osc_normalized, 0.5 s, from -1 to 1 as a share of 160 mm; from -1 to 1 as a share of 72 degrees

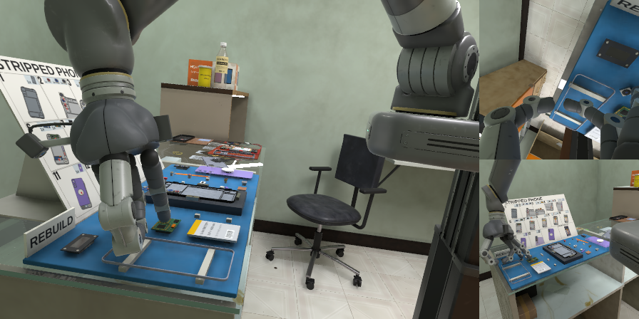R 414 479 51, -32 9 -95, 52 -82 -25, 14, tips 0 -20 158, 30 125 157, 0 18 160, -30 124 157. Base. Camera 192 749 240, 34 -92 -21, -93 -37 10

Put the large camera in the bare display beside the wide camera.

[0.004, -0.002, 0.058, 0.000, 0.000, 0.000, 0.83, 0.000, 0.000, 0.000, 0.000, 0.000, 0.000, 0.000, 0.000, 0.000, 0.000, 0.000, 0.000, 0.000, 0.000, 0.000]
